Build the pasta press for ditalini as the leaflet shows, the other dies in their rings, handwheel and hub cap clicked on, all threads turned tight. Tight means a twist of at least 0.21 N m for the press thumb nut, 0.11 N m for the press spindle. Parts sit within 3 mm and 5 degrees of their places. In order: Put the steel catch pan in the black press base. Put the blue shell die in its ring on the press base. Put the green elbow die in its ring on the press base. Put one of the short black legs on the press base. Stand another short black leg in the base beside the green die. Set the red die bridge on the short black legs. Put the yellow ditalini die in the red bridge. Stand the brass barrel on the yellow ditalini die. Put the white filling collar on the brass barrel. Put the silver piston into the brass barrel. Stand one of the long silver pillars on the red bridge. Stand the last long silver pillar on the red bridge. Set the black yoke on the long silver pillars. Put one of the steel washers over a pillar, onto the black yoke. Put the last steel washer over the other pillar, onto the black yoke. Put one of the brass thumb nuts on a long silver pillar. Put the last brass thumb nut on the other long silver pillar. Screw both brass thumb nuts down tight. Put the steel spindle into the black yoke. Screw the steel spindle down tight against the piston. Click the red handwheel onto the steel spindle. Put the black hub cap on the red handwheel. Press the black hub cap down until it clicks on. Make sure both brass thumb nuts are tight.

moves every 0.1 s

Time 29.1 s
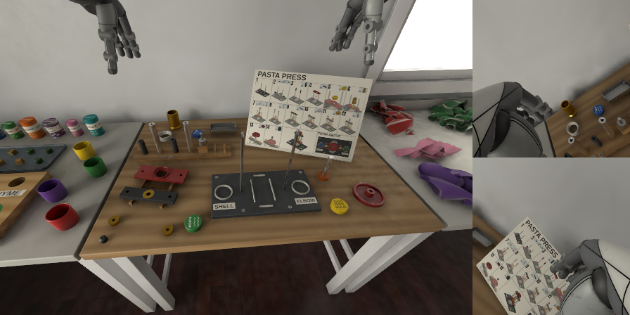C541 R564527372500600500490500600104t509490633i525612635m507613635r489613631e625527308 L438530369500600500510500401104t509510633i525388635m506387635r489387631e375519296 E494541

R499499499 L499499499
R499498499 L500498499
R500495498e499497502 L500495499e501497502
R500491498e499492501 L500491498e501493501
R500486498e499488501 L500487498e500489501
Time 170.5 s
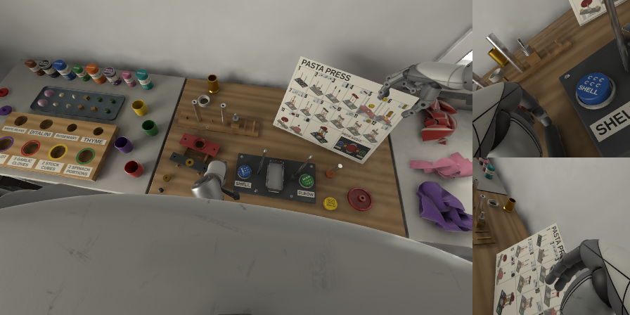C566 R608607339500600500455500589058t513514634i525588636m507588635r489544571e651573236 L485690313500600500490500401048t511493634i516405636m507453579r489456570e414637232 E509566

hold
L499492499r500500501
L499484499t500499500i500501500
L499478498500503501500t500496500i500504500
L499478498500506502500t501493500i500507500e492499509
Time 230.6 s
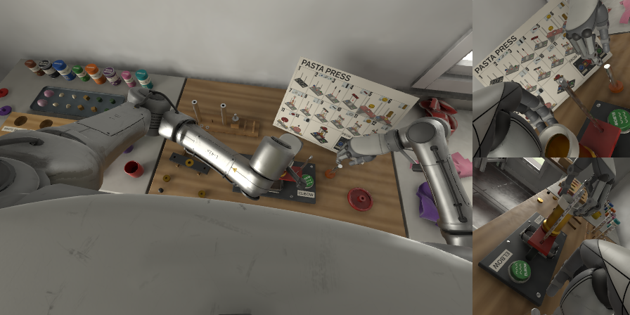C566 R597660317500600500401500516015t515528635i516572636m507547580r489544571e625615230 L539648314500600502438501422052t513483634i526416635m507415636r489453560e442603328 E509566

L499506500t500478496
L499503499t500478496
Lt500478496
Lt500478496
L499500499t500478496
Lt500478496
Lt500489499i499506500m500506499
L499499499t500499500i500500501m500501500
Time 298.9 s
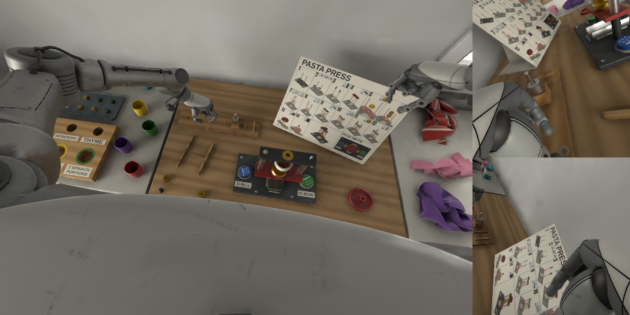C566 R608606338500600501456499590014t515530634i517572636m507547580r489544572e642593239 L466683375502599484401500490013t516470623i518428624m507453580r489456571e398577331 E509566

hold
L500499499500499500500
L501502499
L502508498
L503513497
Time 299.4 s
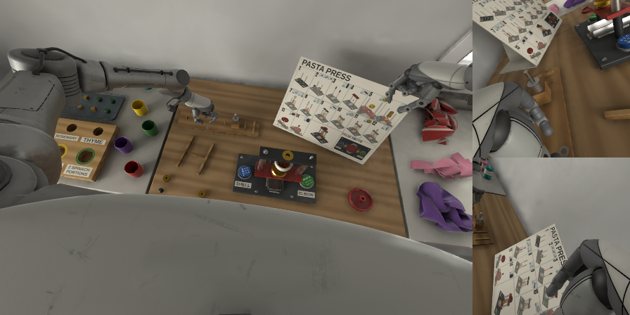C566 R608606338500600501456499590014t515530634i517572636m507547580r489544572e642593239 L467685375502599484401500489013t516470623i518428624m507453580r489456571e399578331 E509566

L502514497
L501512497
L500510497
L499508498
L500506498
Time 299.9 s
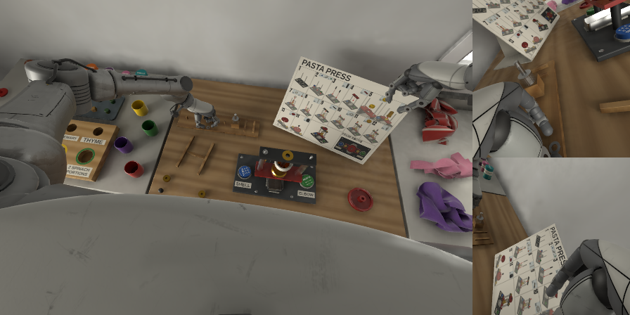C566 R608606338500600501456499590014t515530634i517572636m507547580r489544572e642593239 L467691374502599484401500489013t516470623i518428624m507453580r489456571e402584330 E509566

hold
L499501498
hold
Lt501496500i500503500
Lt501495500i500505500
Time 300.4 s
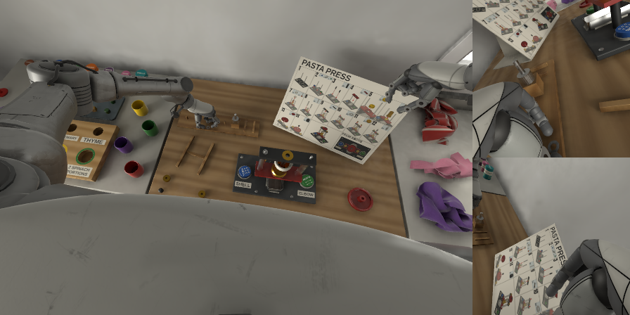C566 R608606338500600501456499590014t515530634i517572636m507547580r489544572e642593240 L467692374502599485401500489011t516469622i518430623m507453580r489456571e402584330 E509566

hold
Lt501496500i501504500
L499501499t501496500i501504500
Lt500496501i500504501
Lt501496501i500504501
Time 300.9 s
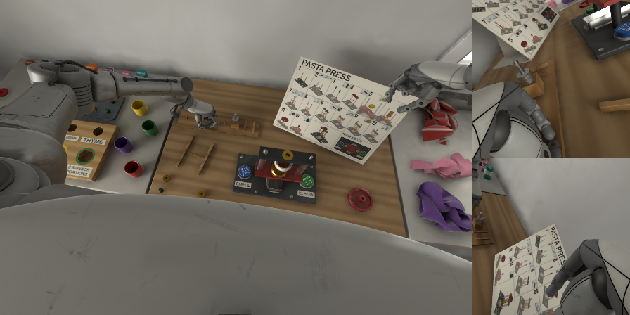C566 R608606338500600501456499590014t515530634i517572636m507547580r489544572e642593240 L467692374502599485401500489002t518463622i519436623m507453580r489456571e402585330 E509566

Lt501496501i500504501
Lt501495500i501505500
Lt500497499i500502499
Lt501495497i501505497m500500497r500500497
hold
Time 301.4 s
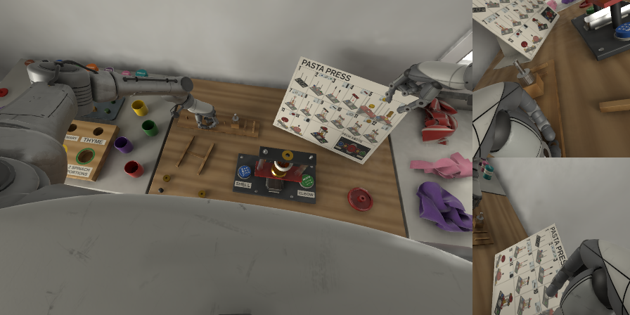C566 R608606338500600501456499590014t515530634i517572636m507547580r489544572e642593240 L467692375502599485401500489001t518462622i519437623m507453579r489456569e402584330 E509566

L499499499t501494498m500500496r500500497
L499496498m500500497r500500497
L499492499m500500497r500500497
L499489499t500496499i500504499m500500497r500500497e499490504
L500487498r500499498
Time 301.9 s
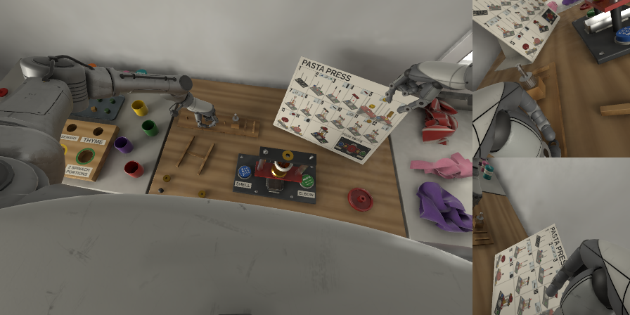C566 R608606338500600501456499590014t515530634i517572636m507547580r489544572e643593239 L467689374502599485401500489001t518462623i519437624m507453574r489456565e401582331 E509566

L499486499r500499500
L499489499
L499494499
hold
hold
hold
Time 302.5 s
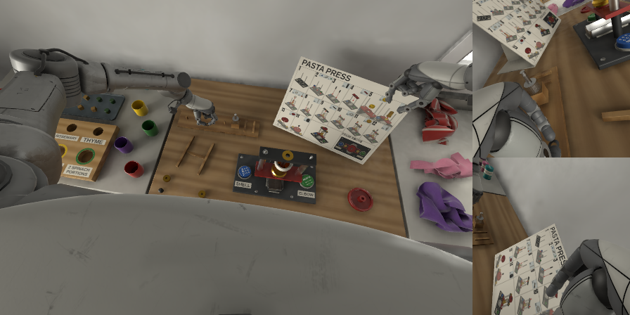C566 R608606338500600501456499590014t515530634i517572636m507547580r489544572e642593239 L467685374502599484401500489000t518462623i519437624m507453573r489455565e399578331 E509566

hold
L500499499
L500499500
L500499500
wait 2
L500491499t500494498i501506497
L500482498m500499498r500500498
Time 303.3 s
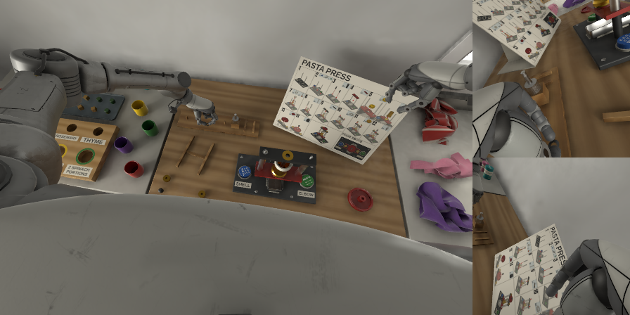C566 R608606338500600501456499590014t515530634i517572636m507547580r489544572e642593239 L468684374502599484401500489000t518462623i519437624m507453573r489455565e399578331 E509566

L502469497r500499498
L507459494m500499497r500499497e492468507
L512452490t500493498i501507497e492458508
L517451486t501492497i502508496m500500498r500499498
L520451484t501490497i502509496m500500498
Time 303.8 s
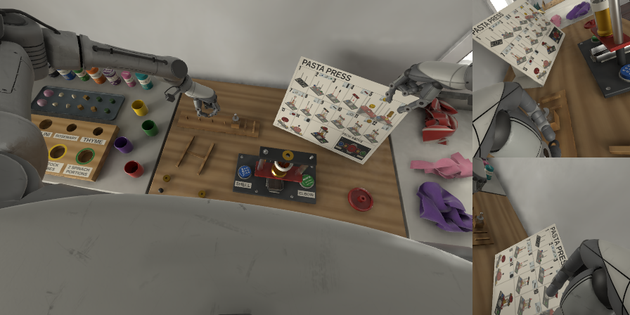C566 R608606338500600501456499590014t515530634i517572636m507547580r489544572e643592239 L473662371502599485401500489001t518462623i519437624m507452569r489454561e394558334 E509566

L521450485t501489496i502510495
L521452484t501488495i502511494e503462505
Re499500502 L522454483t501487495i502513494e507461506
L526457481t501487495r500500499
L530462479t501487495
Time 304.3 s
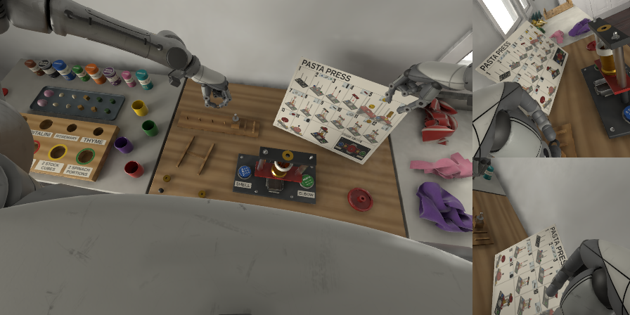C566 R608606338500600501456499590014t515530634i517572636m507547580r489544572e642593239 L485638362502599485401500489001t518461623i519437624m507452568r489453561e395537337 E509566

L535469476t501487495
L538476473
L541484469
L541491467t501489496i501511494
L541496466t501488495i501512493
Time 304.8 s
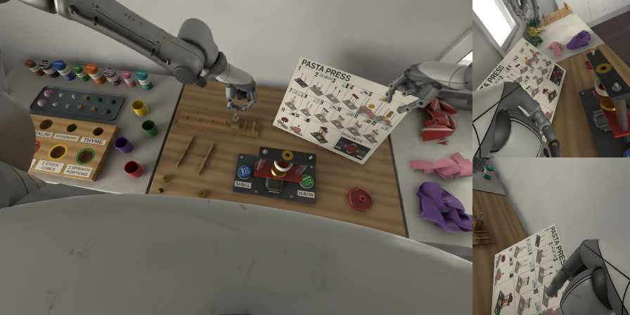C566 R608606338500600501456499590014t515530634i517572636m507547580r489544572e642593240 L505626348501599485401500489001t518461623i519437624m507452568r489453560e405530342 E509566

L542499466500500499500t501487495i502513493
L543500466t502487495
L542501466t501489496i502511494
L542502466t501488495i502512493
L543504467t502487495
